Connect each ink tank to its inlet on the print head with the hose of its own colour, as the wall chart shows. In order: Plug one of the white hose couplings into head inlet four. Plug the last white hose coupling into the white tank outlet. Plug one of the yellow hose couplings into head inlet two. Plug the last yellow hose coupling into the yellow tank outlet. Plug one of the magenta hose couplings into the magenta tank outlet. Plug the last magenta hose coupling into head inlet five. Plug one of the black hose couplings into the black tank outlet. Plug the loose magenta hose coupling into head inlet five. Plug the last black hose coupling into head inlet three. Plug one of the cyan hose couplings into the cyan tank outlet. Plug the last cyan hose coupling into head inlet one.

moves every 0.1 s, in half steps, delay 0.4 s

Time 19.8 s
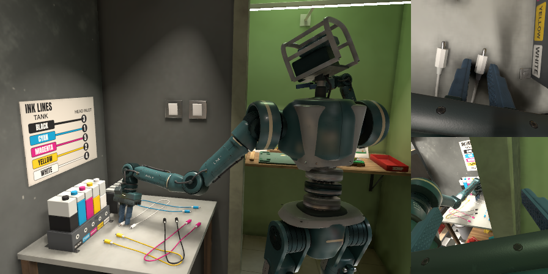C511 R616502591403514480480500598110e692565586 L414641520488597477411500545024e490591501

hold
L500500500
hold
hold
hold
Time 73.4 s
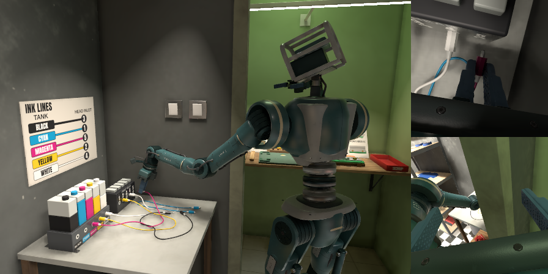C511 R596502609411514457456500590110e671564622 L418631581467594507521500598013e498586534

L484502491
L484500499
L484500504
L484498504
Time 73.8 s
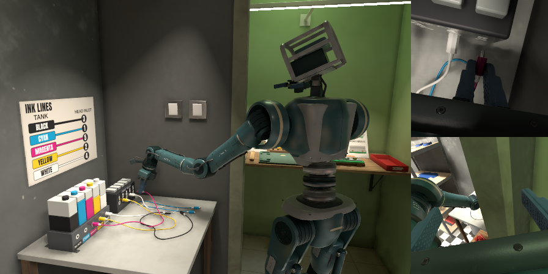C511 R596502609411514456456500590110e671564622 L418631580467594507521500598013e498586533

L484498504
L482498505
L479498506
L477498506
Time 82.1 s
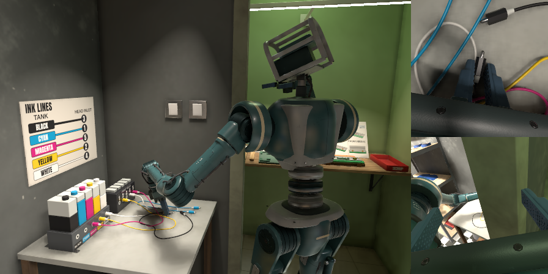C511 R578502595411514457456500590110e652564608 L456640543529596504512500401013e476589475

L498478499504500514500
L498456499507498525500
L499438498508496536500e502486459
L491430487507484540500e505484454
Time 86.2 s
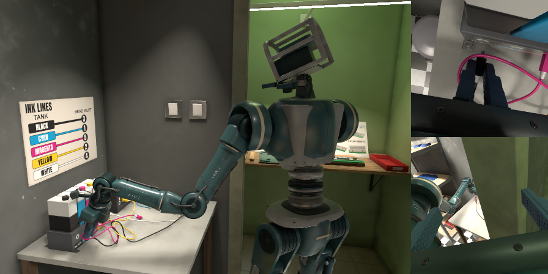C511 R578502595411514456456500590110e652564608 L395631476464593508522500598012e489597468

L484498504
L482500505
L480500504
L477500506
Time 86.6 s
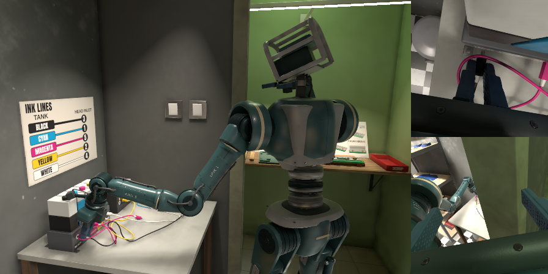C511 R578502595411514456456500590110e652564608 L392631476465593508521500598013e485595469

L475500507
L479500506
hold
L484500504
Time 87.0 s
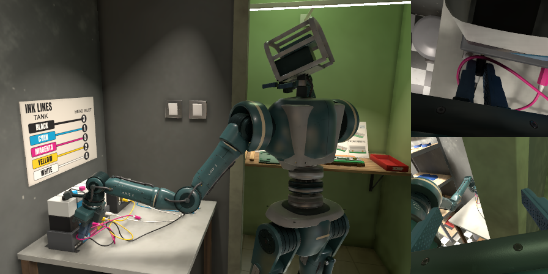C511 R578502595411514456456500590110e652565608 L390631476466594507521500598012e483593469

L491500503
L496500501
L499500502
L499500502
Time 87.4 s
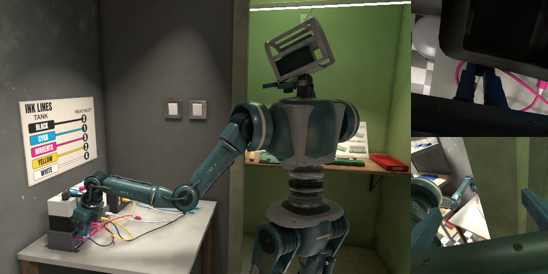C511 R579502595411514456456500590110e652565608 L390631476467594507521500598012e482593470

hold
hold
L499500502500500500512
hold
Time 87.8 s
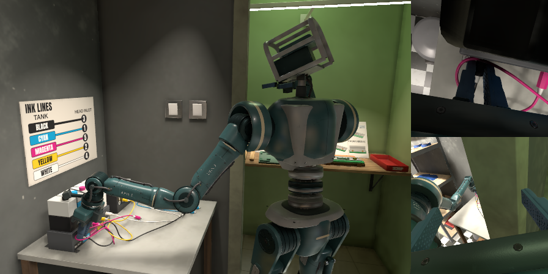C511 R578502595411514457456500590110e652564608 L390631476465593507521500598012e483594469

hold
hold
hold
hold
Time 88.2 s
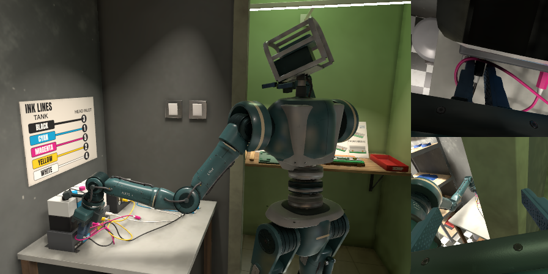C511 R578502595411514457456500590110e652564608 L390631476465593507521500598019e483594469

hold
hold
hold
hold
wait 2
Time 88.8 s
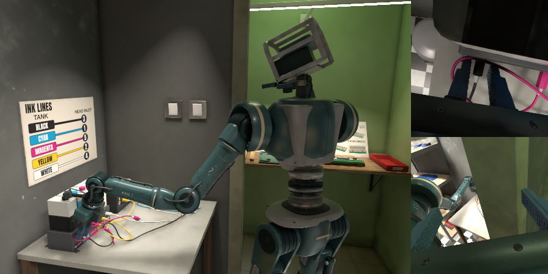C511 R578502595411514456456500590110e652564608 L390631476465593507521500598024e484594469

hold
hold
hold
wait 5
L504488499
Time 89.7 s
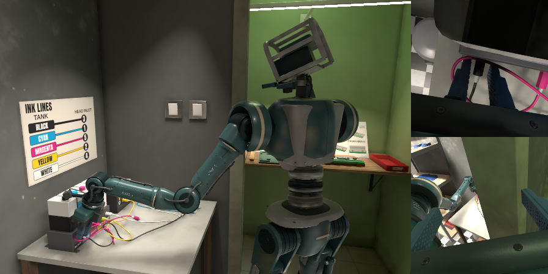C511 R578502595411514456456500590110e652564608 L390631476465593507521500598024e484594469

L511474497
L523452494
L533436495500504500500
L547432510494516500500
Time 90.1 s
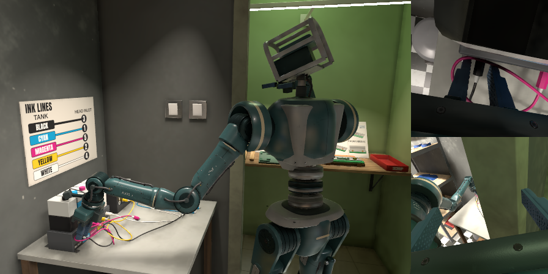C511 R578502595411514456456500590110e652564608 L390630476465593507521500598024e484594469

L561442526487532500500
L564470544481546501500
L563492554477556500500
L564506559476562497500
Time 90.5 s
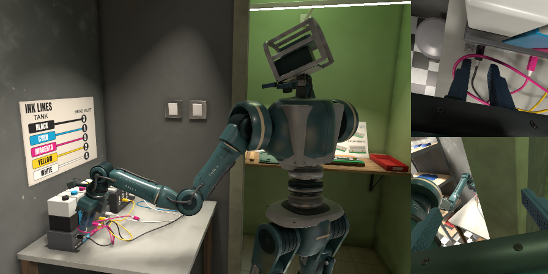C511 R578502595411514456456500590110e652564608 L397618476465593507526502597024e487595466

L563506560475562499500
L563506560475562499500
L558506559478562498500
L544510557478562498500
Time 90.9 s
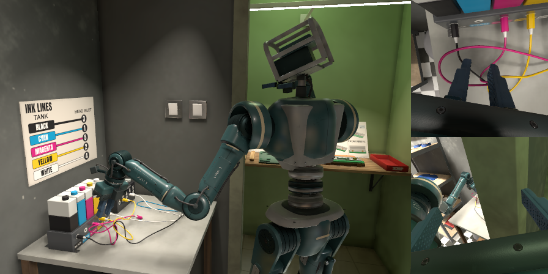C511 R578502595411514456456500590110e652564608 L411614487466594505560517579024e493597461

L528514552480562498500
L517514549482562499500
L511514547482564499500
L507516546484562499500
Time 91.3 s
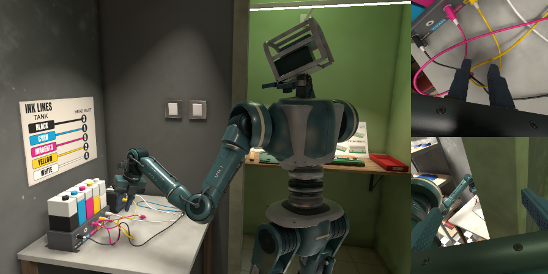C511 R578502595411514456456500590110e652564608 L422616499468595503587528540024e494596456

L507516546484562499500
L507516546483562501500e472478504
L507514548483562501500e471478508
L507514548483562501500
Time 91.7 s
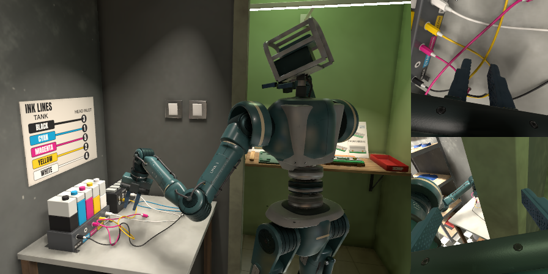C511 R578502595411514456456500590110e652564608 L425618508470595503595530498024e491592454

L507514546484560499500
L507514540485554500500
L505512533489544501500
L503508524494532500500
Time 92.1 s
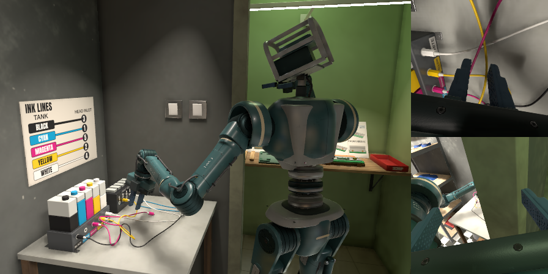C511 R578502595411514456456500590110e652564608 L427622519471596504581526447024e482585455

L504504516496520501500
hold
L499500502500502500500
hold
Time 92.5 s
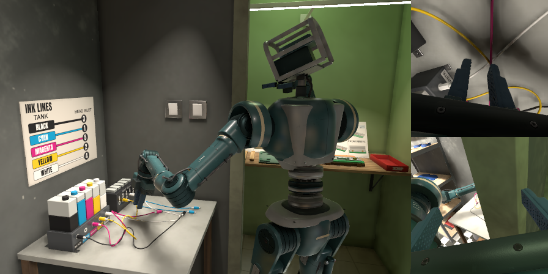C511 R578502595411514456456500590110e652564608 L428625527472596504558520421024e477581457

hold
hold
L510500507502502499500
L524498518503502497500
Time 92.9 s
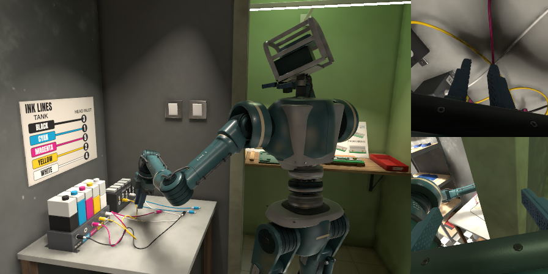C511 R578502595411514456456500590110e652564608 L428625527472596504555520419024e476580458

L546498534506504495500
L564498550509506492500
L573502557511506491500
L570506554511506491500e514530523
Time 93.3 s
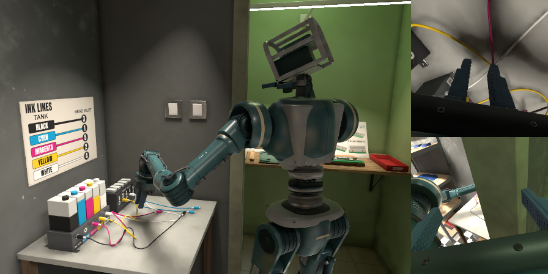C511 R578502595411514456456500590110e652564608 L430625529473596506555520419024e477581458

L553510539508506494500
L532508524504504495500
L513504512
L503502503
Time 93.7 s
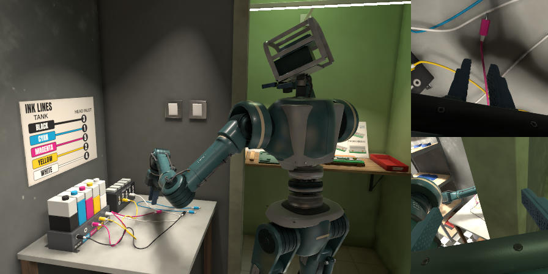C511 R578502595411514456456500590110e652564608 L444625540479597513552523418024e478586462

hold
L500500500502500501500
hold
hold
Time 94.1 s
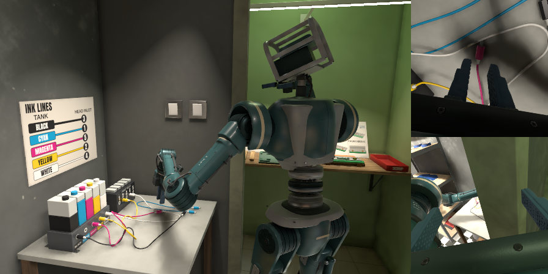C511 R578502595411514456456500590110e652564608 L449626543481597515551523417024e479587463

L498504499499500496500
L496508499501500490500
L492514500501500482500
L487520500502500473500
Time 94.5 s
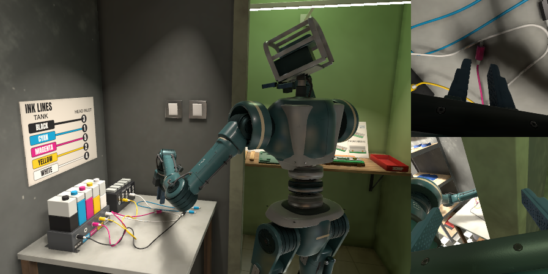C511 R578502595411514456456500590110e652564608 L449626543481597516551523417024e479588463

L485526500503498470500
L485528500504498466500
L489530501502500465500
L493532504501502467500
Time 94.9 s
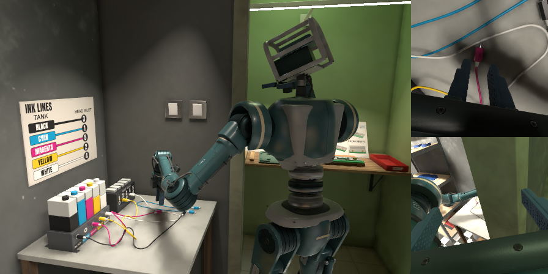C511 R578502595411514456456500590110e652564608 L447629543494598516554517418024e479588465

L502536507502502473500
L508536507502500480500
L509528505501500488500
L505516504501500496476
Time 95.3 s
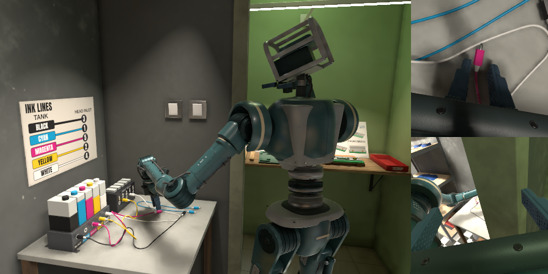C511 R578502595411514457456500590110e652564608 L444636543519597518557505418024e477589471

L501506502
L501506504
hold
hold
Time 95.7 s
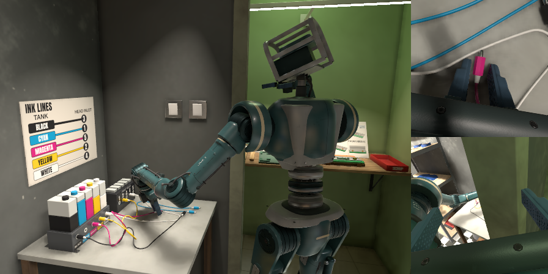C511 R578502595411514456456500590110e652564608 L446641545528594520557500418024e477590475

hold
hold
hold
L500494500498500506500
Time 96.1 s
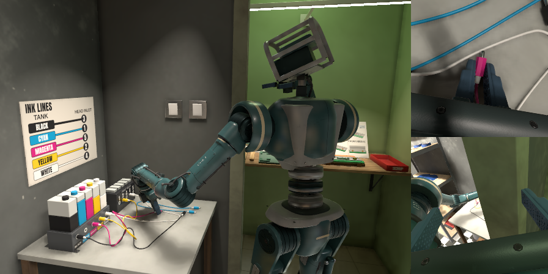C511 R578502595411514456456500590110e652565608 L445641545528594520557500418013e477590475

L500478500498498514500
L498452499498498527500
L498434499497494537500e501490467
L496428505498482541500
L493436510498468535500
L489462516501452519500
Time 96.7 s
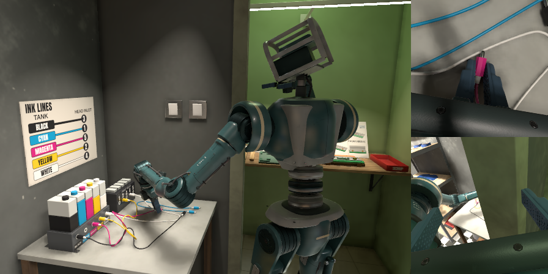C511 R578502595411514456456500590110e652564608 L445636545518597519557505418013e477589472

L488486519503442503500
L490500520506438495500
L487502521507438496500
L487502521509438497500
